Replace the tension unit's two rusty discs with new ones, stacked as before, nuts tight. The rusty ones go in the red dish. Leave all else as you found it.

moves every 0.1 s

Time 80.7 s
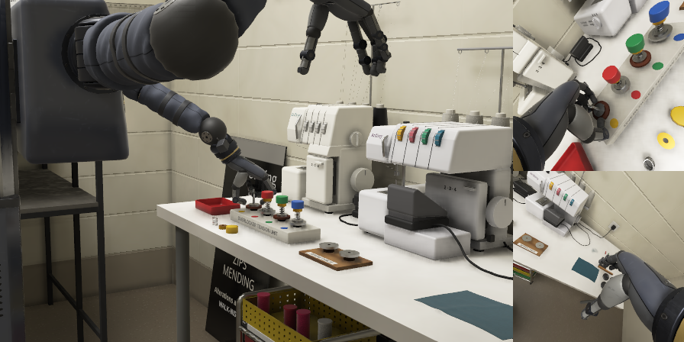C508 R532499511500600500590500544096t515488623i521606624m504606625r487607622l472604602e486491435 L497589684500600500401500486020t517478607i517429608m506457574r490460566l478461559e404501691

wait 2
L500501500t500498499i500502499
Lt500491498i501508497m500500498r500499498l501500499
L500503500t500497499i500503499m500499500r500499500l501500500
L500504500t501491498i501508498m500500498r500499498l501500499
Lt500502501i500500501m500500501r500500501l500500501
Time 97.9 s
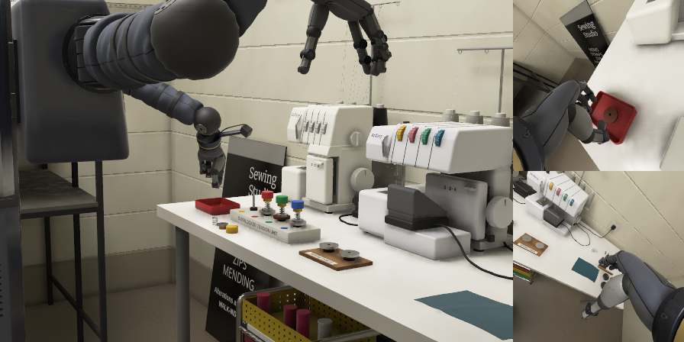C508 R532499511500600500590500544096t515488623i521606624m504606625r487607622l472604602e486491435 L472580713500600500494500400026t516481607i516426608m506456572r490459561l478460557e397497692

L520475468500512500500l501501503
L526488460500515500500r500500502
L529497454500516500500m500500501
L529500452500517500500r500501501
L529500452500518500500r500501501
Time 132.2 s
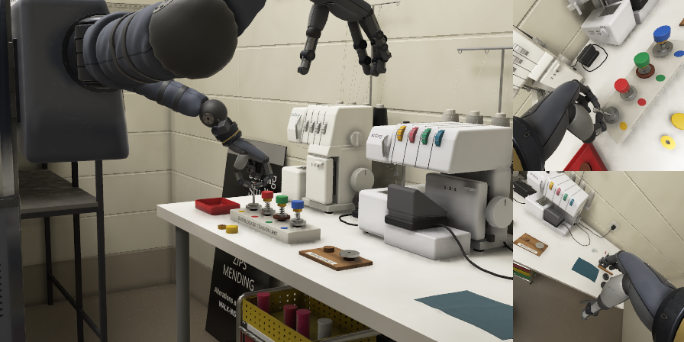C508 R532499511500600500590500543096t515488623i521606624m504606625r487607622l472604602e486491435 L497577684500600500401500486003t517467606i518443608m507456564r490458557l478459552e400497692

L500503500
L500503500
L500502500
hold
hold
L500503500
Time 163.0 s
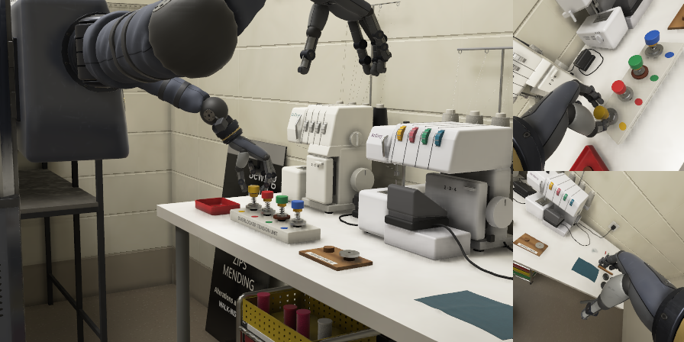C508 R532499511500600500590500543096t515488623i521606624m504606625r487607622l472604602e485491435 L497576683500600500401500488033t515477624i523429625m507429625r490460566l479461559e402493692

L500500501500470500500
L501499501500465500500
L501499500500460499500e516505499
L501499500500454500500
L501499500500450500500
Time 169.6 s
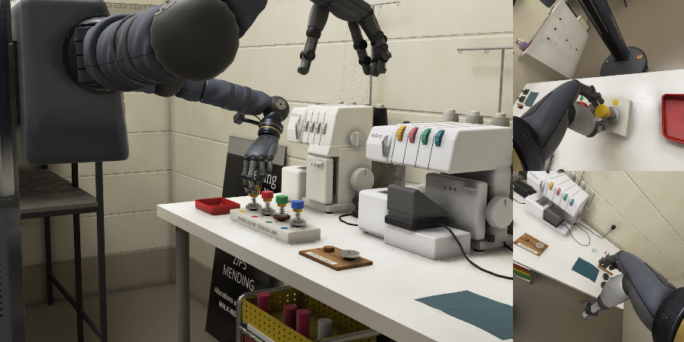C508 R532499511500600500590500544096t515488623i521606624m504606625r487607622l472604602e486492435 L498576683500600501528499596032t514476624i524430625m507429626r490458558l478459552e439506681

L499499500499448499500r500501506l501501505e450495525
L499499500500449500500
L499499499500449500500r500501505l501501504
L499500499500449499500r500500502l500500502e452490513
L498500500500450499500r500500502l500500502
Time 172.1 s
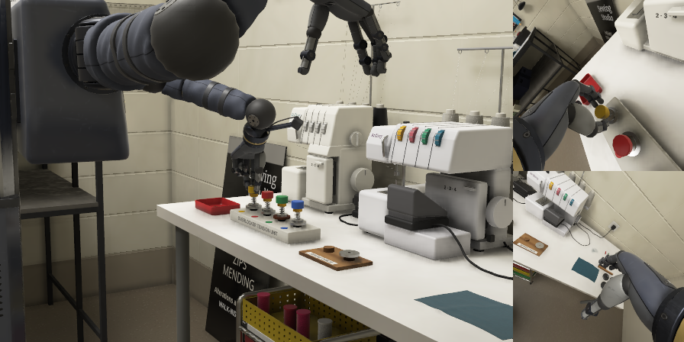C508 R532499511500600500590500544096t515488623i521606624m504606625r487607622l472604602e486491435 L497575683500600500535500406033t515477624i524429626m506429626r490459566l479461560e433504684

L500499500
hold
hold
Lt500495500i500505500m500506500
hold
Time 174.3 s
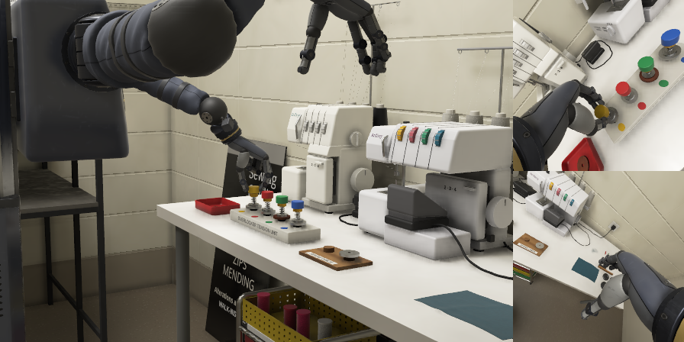C508 R532499511500600500590500543096t515488623i521606624m504606625r487607622l472604602e485491435 L497576683500600500402500482022t515472624i524435625m506435625r490459557l478458551e401494692

L500499500500527500500t501484496r500498499
L501500500500526500500t501485496
L501500500500526500500t500487496i499507498m500507497e503509500
L500499500500528500500i499506498m500506498
L500499500500530500500t499488497i499505499m500505499
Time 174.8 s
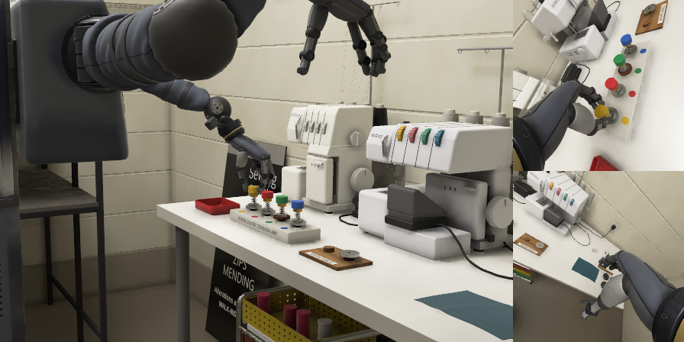C508 R532499511500600500590500544096t515488623i521606624m504606625r487607622l472604602e486492435 L497576683500600500405499531022t516472624i524435625m506435625r490457556l478458551e402496692

L500500499500531500500t499489498i499505499
L500499499500538500500t499490498i499504499m501504499
L500500499500546500500i499505498
L500500499500550500500t499492498i500504499e541511491
L500500499500552500500t499493498i500503499m500503498
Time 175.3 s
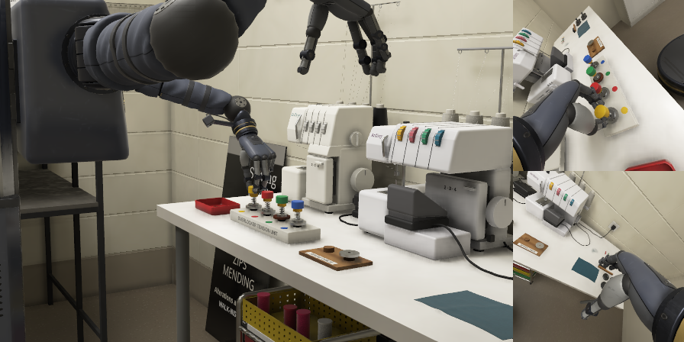C508 R532499511500600500590500544096t515488623i521606624m504606625r487607622l472604602e486491435 L497576683500600500451500587023t515473624i524435625m507435626r490457556l478458551e416503690

L500500499500553500500e554507483
L500500499500553500500
L500499500501552501500t500489497i499504499m500504499
L500499499501552501500t500483495i499506498m500507497e546499474
L500499499501553501500t500481494i499508498m500508497
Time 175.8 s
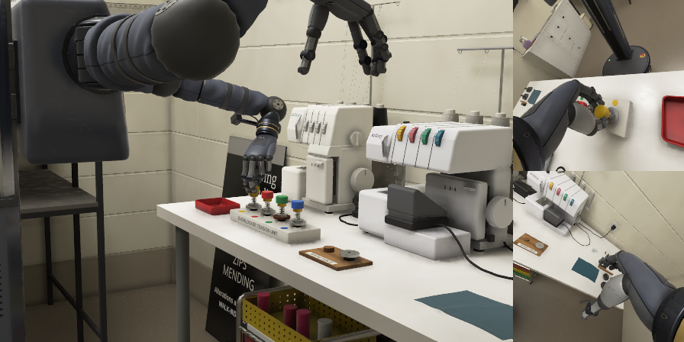C508 R532499511500600500590500544096t515488623i521606624m504606625r487607622l472604602e486491435 L497576683501600499543500590022t515473624i524435625m506435625r490457556l478458551e441506679

L500499499501553500500
L500499499501546500500e519493487
L500499499501537501500t500483495
L499499499501523501500i498507498
hold
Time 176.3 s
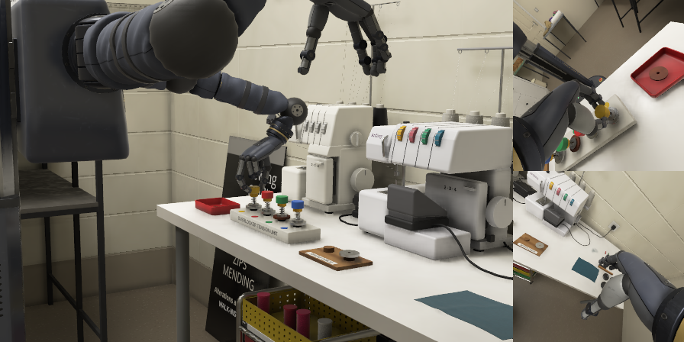C508 R532499511500600500590500544096t515488623i521606624m504606625r487607622l472604602e486491435 L497576683500600499592500540022t516472624i524436625m507436625r490457556l478458551e451503673

Lt499484495i499506498m499506498
hold
Lt499487497i499505499m500505499
L500499500501498500500t500494499i499502500m500502500
L500499500501495500500t500501500i500499500m500499500
L500499500501486500500t500502500i500498500m500498500
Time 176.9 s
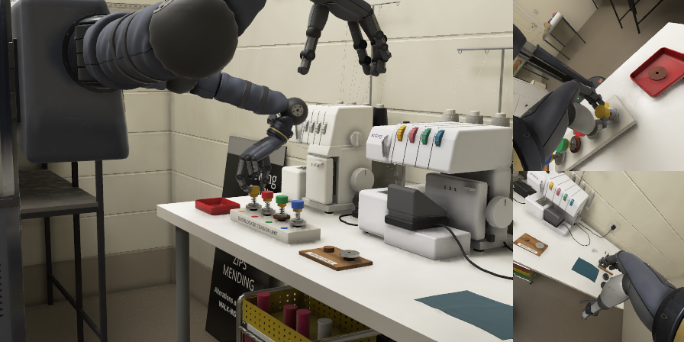C508 R532499511500600500590500544096t515488623i521606624m504606625r487607622l472604602e486491435 L497576683500600499592501540024t516474624i524435625m506435626r490457556l478458551e451504672

L500500500502475500500t500503500i500497500m500497500
L499500501501463500500t500503500i500497500m500497500
L499500501500454500500t500502500e479501515
L499500501500450500500t500501500i500498500m500497500r500501502l500501501
L499500501501449500500r500503503l500500503
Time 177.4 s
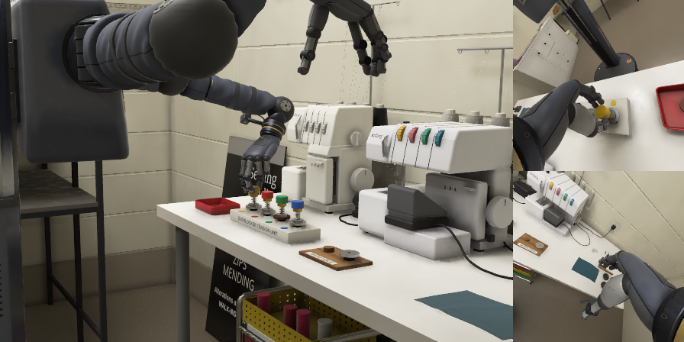C508 R532499511500600500590500543096t515488623i521606624m504606625r487607622l472604602e486491435 L497576683500600500545500590032t516477624i524431625m506431626r490457556l478458551e443505678

L499500501500448500500r500501505l500501503
L500500501500448499500t499500500i500499500r500501503l501502506e449495524
L500499501500448499500r500500502
L499499500500448499500r500500502l500500503
L499500499500449499500r500500502l500500502e451489512
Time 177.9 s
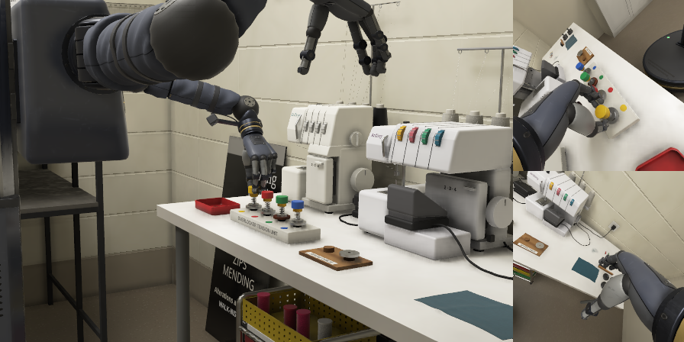C508 R532499511500600500590500544096t515488623i521606624m504606625r487607622l472604602e486491435 L497575683499600500460500592033t515477624i524429625m506429626r490459561l479461558e416504689

Re500499500 L499500499500451499500r500500502
L500500499500457499500r500500502e470485505
L500500499500466500500r500500502
L500499500500471500500r500500502e490482502
L499501500500472500500
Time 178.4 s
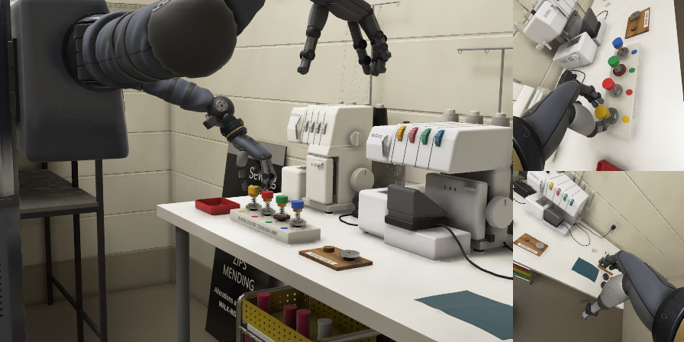C508 R532499511500600500590500543096t515488623i521606624m504606625r487607622l472604602e485491435 L497576683499600500405499533033t515477624i524429625m506429626r490459565l478461559e403496692

L499500500500473500500r500501501
L500500499500475500500e498495500
L501499499500476500500
L500500500500475500500
L500499500500471500500
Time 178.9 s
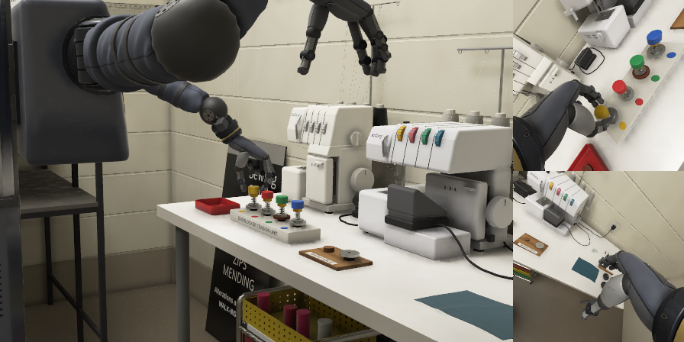C508 R532499511500600500590500544096t515488623i521606624m504606625r487607622l472604602e486492435 L497575683500600500401500486033t515477624i524429625m506429626r490460566l478461559e401493692

L500500500500466500500
L501499501501462499500
L501500501501457500500
L501500500500451500500
L501500500500449500500e540504493
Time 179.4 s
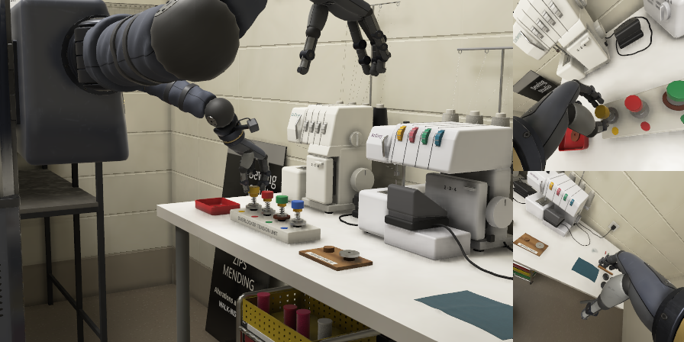C508 R532499511500600500590500544096t515488623i521606624m504606625r487607622l472604602e486492435 L497575683500600500430500429033t515477624i524429625m506429626r490460566l478461559e410498691

L501500500500448500500
L500500500500448500500
L499501499500449501500e541509485
L500501499500457501500
L500501499500467501500
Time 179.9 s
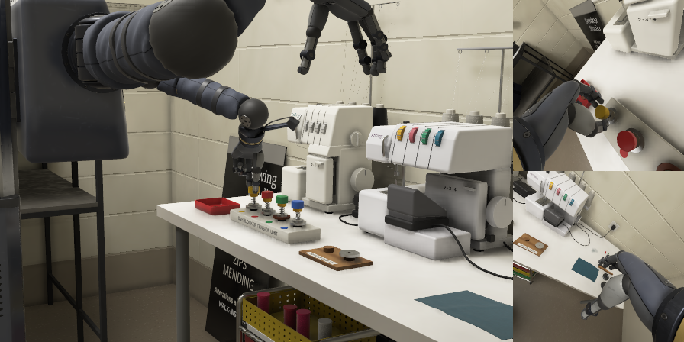C508 R532499511500600500590500543096t515488623i521606624m504606625r487607622l472604602e486491435 L497575683501600500522500402033t515477624i524429625m506429626r490460566l478461559e431502685

L499500500499481501500
hold
L500500500500499500500
hold
hold
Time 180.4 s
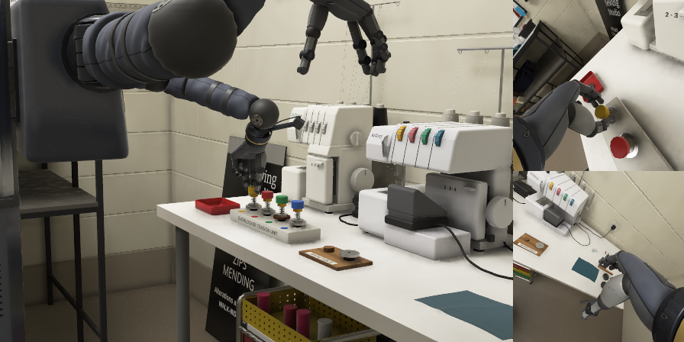C508 R532499511500600500590500544096t515488623i521606624m504606625r487607622l472604602e486491435 L497575683500600500538500408033t515477624i524429625m506429626r490460566l478461559e434503683

Lt500496500i500505500m500505500
Lt500495500m500506500
Lt500495500i500505500
Lt500497499m500502499
Lt501486496i499507498m500507497r500499498l501500499
Lt502476492i498512496m499512495r500500497l501500497
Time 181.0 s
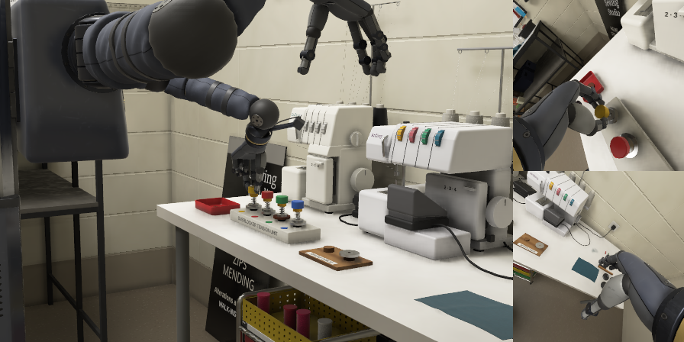C508 R532499511500600500590500544096t515488623i521606624m504606625r487607622l472604602e486491435 L497576683500600500538500408024t515473624i524435625m507434625r490460565l479461559e434503683

L500500500500502500500t502476492m499512495r500500497
L500499500500513500500t502476492i498512496m499513495r500500497l501500497
L499499500500526500500i498511497m500512496r500500497e483490509
L499499501500539500500t502478493m500511496r500500497l500500498
L500499500500547500500t501480494i499509497m500510496r500500497l500500498
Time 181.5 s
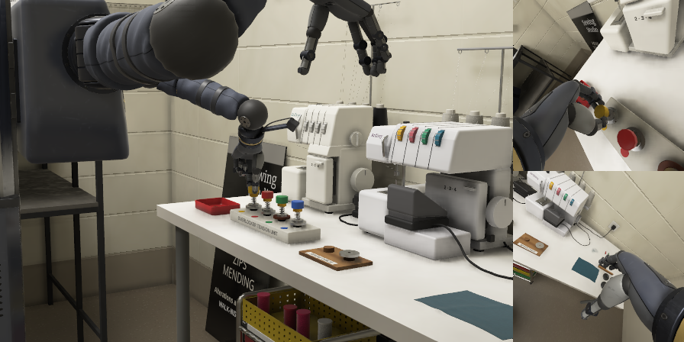C508 R532499511500600500590500544096t515488623i521606624m504606625r487607622l472604602e486491435 L497576683500600500503500400021t516472624i523436625m506436625r490460560l479461555e428500686

L500499500500551500500t501483495i499508498m500508497l500500498
L500499500500552500500t500486496i499506498m500506497r500499498l500499498e456492512
L500499500500552499500t500488497i499505499m500505498l500499498
L500499500499551499500t499490498i499504499r499499498e463492506
L500499500499546500500r499499499l500499499
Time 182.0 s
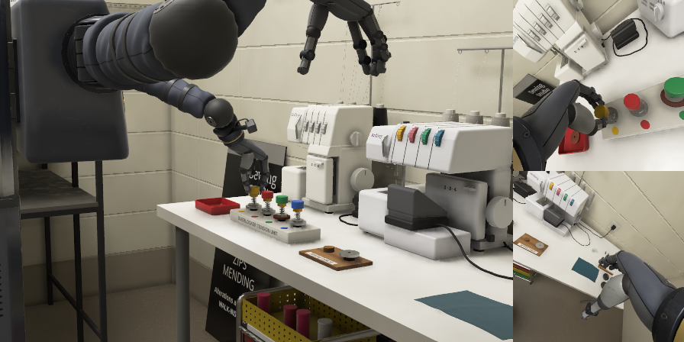C508 R532499511500600500590500544096t515488623i521606624m504606625r487607622l472604602e486491435 L497576683500600500420500439022t515472624i523435625m506435625r490459557l479460552e406497691

Re500500499 L500500500500540500500e484488501
L500500500500536499500m500505498r500498499l500499499
L500500500500531499500
L500500500500526500500t500491498i500504499
L500500500500525500500m500505499
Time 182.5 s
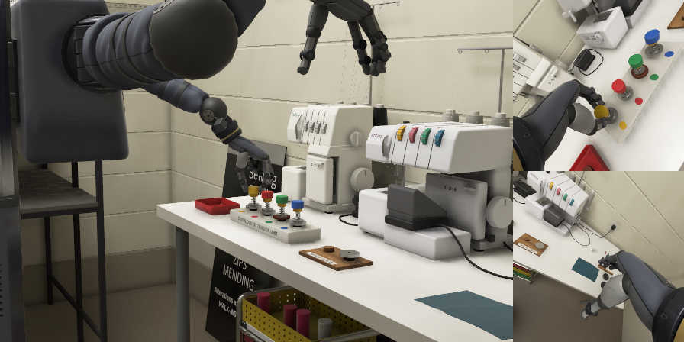C508 R532499511500600500590500544096t515488623i521606624m504606625r487607622l472604602e486491435 L497576683500600500400500498023t515472624i523435625m506435625r490457556l478458551e402492692

L500500500500525500500e500508501
L500500500500527500500m500504499e499518500
Re501501500 L500500500500529500500t499492497i500503499
L500500500500531500500t499493498
L500500500500535500500
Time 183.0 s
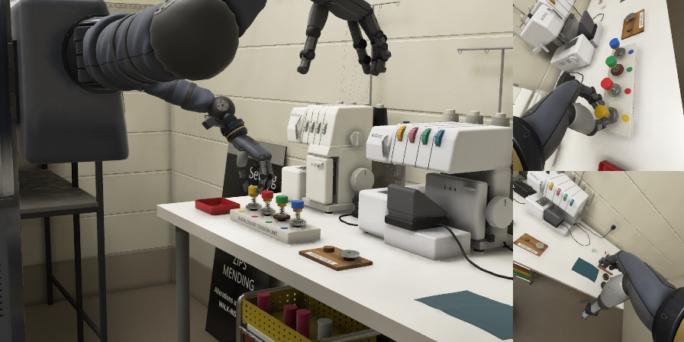C508 R532499511500600500590500544096t515488623i521606624m504606625r487607622l472604602e486491435 L497576683499600500412499547023t515473624i524435625m506435625r490457556l478458551e404498692

L500499500500543500500t499489497i499505499m500505498l500500501
L500500500500549500500t500483495i499507498m500508497
L501500499499551500500
L500499499500552500500i499508498
L500499499500553500500l501500500e553504480
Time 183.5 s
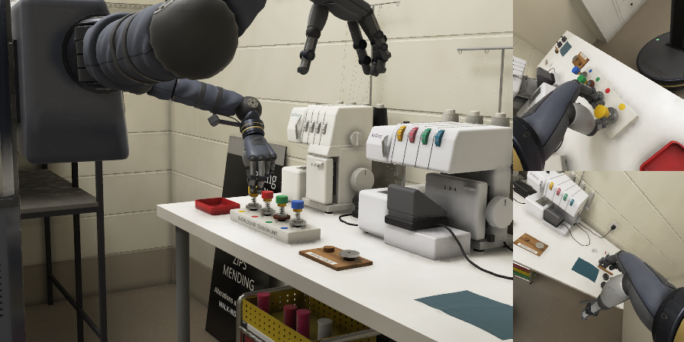C508 R532499511500600500590500544096t515488623i521606624m504606625r487607622l472604602e486491435 L497576683500600500479500598022t515472624i524436625m506435625r490457556l478458551e424505687

L500499499501553500500i498507498
L500499499501553500500
L500499499501553500500t500485496i499506498e542497475
L500499499501553501500i499505499m500506498
L500499499502549501500t500485496
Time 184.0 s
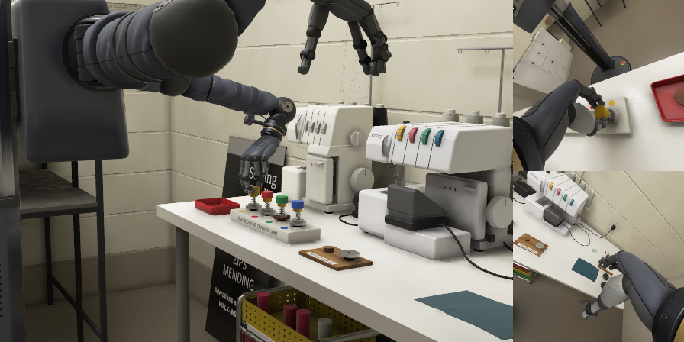C508 R532499511500600500590500544096t515488623i521606624m504606625r487607622l472604602e486491435 L497576683501600499569500572022t515473624i524436625m506436625r490457556l478458551e447505675

L500499499502541500500t500486496
L500499499501529500500t499486497
L500499500501514501500t499487497i499504499m499505499
Lt498488497m499504499
Lt498489497i500503499
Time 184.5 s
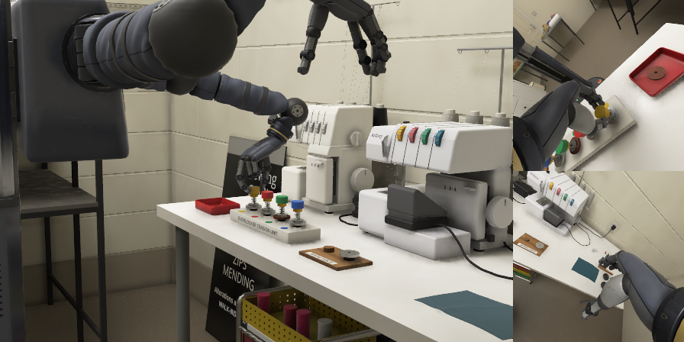C508 R532499511500600500590500544096t515488623i521606624m504606625r487607622l472604602e486491435 L497576683500600499593501537022t516473624i524436625m506436626r490457556l478458551e451504672

Lt498491498m500503499
L500499499501499500500t499495499i500502499m500502499
L500499499501497499500t500499500i499500500m500501500
L500500500501490499500t500501500i499499500m500499500
L500500500501479500500t500502500i499498500m500497500e497499502
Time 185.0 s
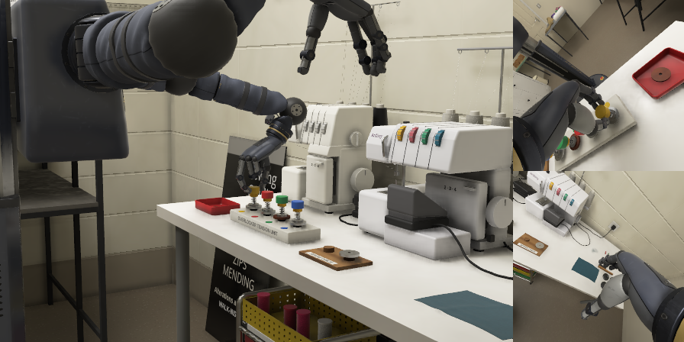C508 R532499511500600500590500544096t515488623i521606624m504606625r487607622l472604602e486491435 L497576683500600499590500543025t516475625i524434625m506435626r490457556l478458551e450505673

L500500501501468500500t500503500i500497500m500496500
L500499501501458500500t500503500i500496500m500496500
L499500501500451500500t500502500m500497500
L499500501500449500500i500498500m500497500r500502504l500500502
L499500501500449500500t499500500r500501504l500501503e458497525
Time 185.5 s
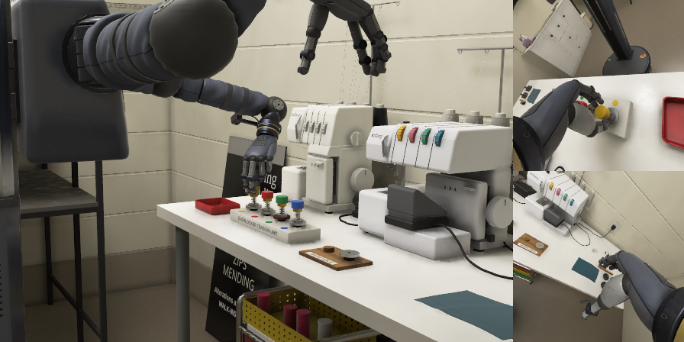C508 R532499511500600500590500544096t515488623i521606624m504606625r487607622l472604602e486491435 L497576683500600500525500597034t516478625i523430625m506429626r490458558l478458552e439507680

L499500501500449500500m500499500r500503504l500501503
L500499500500448499500r500501505l501503504
L500499500500448499500r500501505e446493518
L499499500500449499500r500499503l501501503
L499500500500450499500r500500502
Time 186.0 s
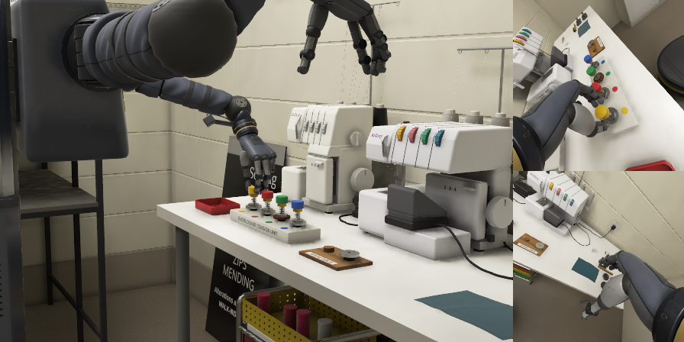C508 R532499511500600500590500544096t515488623i521606624m504606625r487607622l472604602e486491435 L497576683499600500435500576034t515478625i523429625m506429626r490460565l479461558e414503690

L499501499500454499500l500500502e466486507
L500500499501462499500r500500501
L500499499501468500500r500500501e487483502
L500499499500471500500
L499500500499473500500
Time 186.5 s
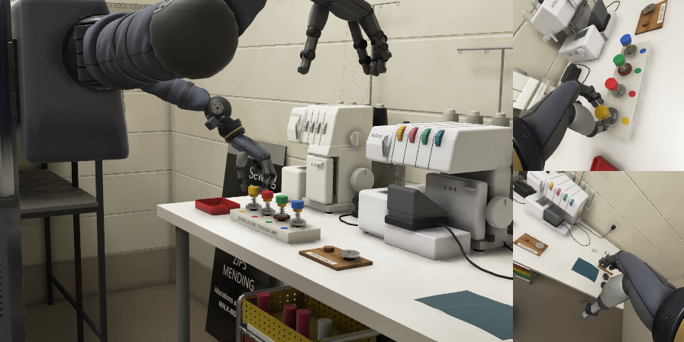C508 R532499511500600500590500544096t515488623i521606624m504606625r487607622l472604602e486491435 L497576683500600500402500521034t515478625i523429625m506429626r490460566l479461559e402495692

L499501499499474500500
L501500499500474500500e497501501
L501500500500474500500
L500500501500470500500
L500499501500465500500
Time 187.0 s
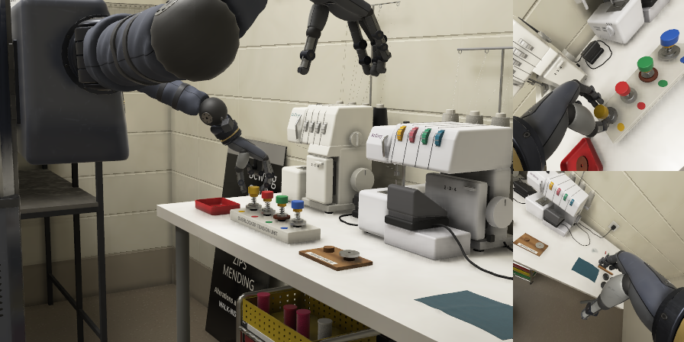C508 R532499511500600500590500544096t515488623i521606624m504606625r487607622l472604602e486492435 L497576683499600499405499470034t515478625i523429625m506429626r490460566l479461559e401495692

L501499500501461499500
L501500500501456500500e523506498
L501500500500451500500
L501500500500449500500e540506493
L500501500500448500500
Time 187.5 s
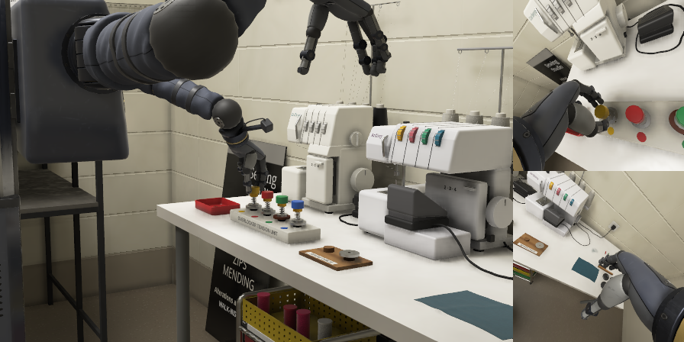C508 R532499511500600500590500543096t515488623i521606624m504606625r487607622l472604602e486491435 L497576683501600500461500408034t515478625i523429625m506429626r490460566l479461559e414499690

L500500500500448501500e545506487
L500500500500449501500
L500500500500456501500
L500501499500466501500
L500500499500481501500
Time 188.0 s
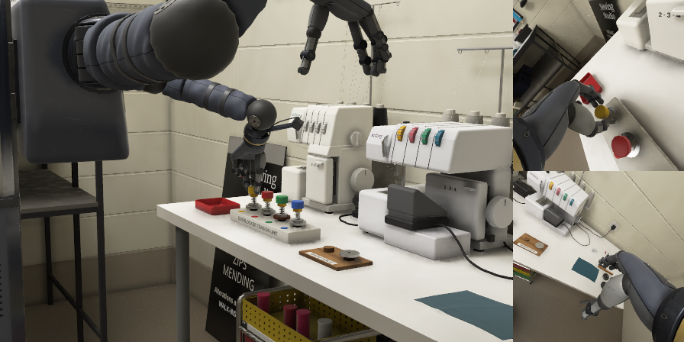C508 R532499511500600500590500544096t515488623i521606624m504606625r487607622l472604602e486491435 L497576683501600500537500407034t515478625i523429625m506429626r490460566l479461559e433504684

hold
hold
Lt500495500i500505500m500505500
Lt500494500m500506500
Lt500494500i500505500m500506500
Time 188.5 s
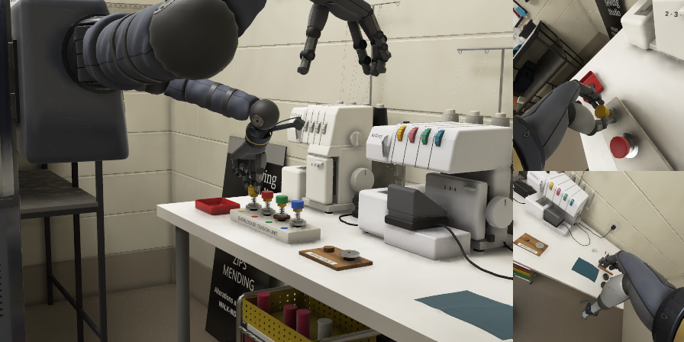C508 R532499511500600500590500544096t515488623i521606624m504606625r487607622l472604602e486491435 L497576683500600500538500408027t515474625i524433626m506433626r490460566l479461559e434505683

Lt501489498i500505499m500505498r500500499
L500500500500502500500t502478493i499511497m500510496r500500497l501499498
L500500500500513500500t502476491i498512496m500511495
L500500501500526500500t501482494i498509497m500508496r500500497l501500497e483490509
L499499501500539500500t501486496i499507498m500507497r500500497l500500498
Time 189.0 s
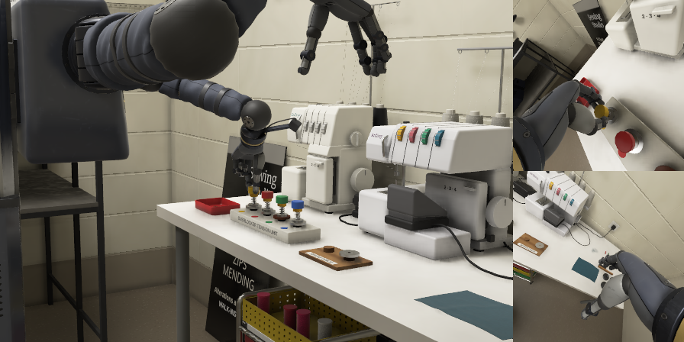C508 R532499511500600500590500543096t515488623i521606624m504606625r487607622l472604602e486491435 L497576683500600500512500401022t515472624i523435625m506435625r490460563l479461556e431503685

L499499501500547500500t501487496i499506498m500506498r500500497l500500498
L500499501500551500500m500505498r500500497l500500498
L500499500500552500500t500487496i499505498r500500497l500499498e456490512
L500499500499552499500t500486496l500499498
L500499500499551499500t500484495i499507498m500507497r500499498l500499498
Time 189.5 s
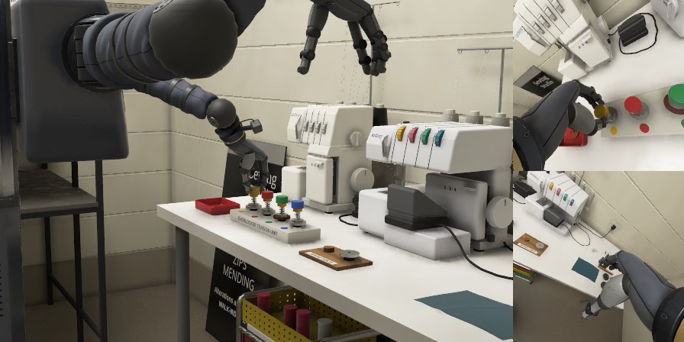C508 R532499511500600500590500544096t515488623i521606624m504606625r487607622l472604602e486491435 L497576683499600500427499432022t516472624i523435625m506435625r490460559l479460553e410498691

L500499500500546499500t501481494i499509498m500509497r500499498l500499498e473493503
L500499500500541499500t501479493i499510497m500510496e485487502
L500499500499537500500t501478493i499511497r499499499l500499499
L501499500500531500500t501479493
L501499500500527499500t501480494r500499499
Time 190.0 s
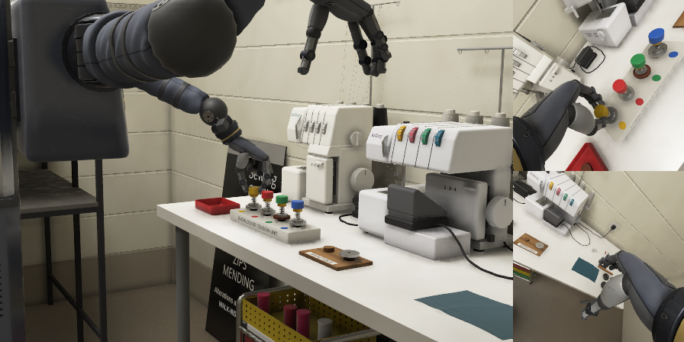C508 R532499511500600500590500543096t515488623i521606624m504606625r487607622l472604602e485491435 L497576683499600500400499494021t515471624i524436625m506435625r490459557l478458551e401493692

L500499500500526499500t501481494i498508498m499509497r500498499
L501499500500526500500t501482495m499508497e502507500
L501499500500527500500t501484495
L500499500500529500500t500484496i499507498m500506498
L500499500500530500500t500485496
